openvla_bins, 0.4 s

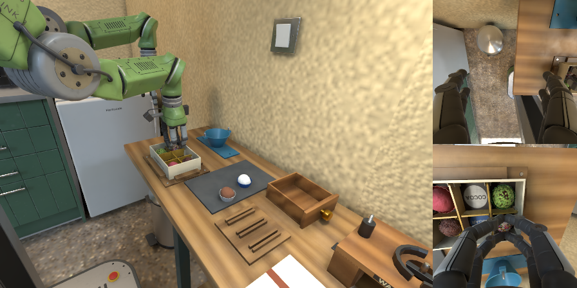R -143 0 747, -6 82 57, -56 -50 66, 0, tips 18 -6 147, 18 7 146, -18 6 146, -18 -8 146. L -256 -189 879, -2 90 44, 56 38 -73, 126, tips 18 74 147, 18 -74 147, -18 -74 147, -18 74 147. Base. Camera 388, 3 -89 -45

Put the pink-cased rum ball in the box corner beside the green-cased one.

128 123 125 128 128 128 0 128 128 128 128 128 128 128 128 128 128 128 128 128 128 128 128 128 128 255 128 128 128 128 128 128 128 128 128 128 128 128 128 128 128
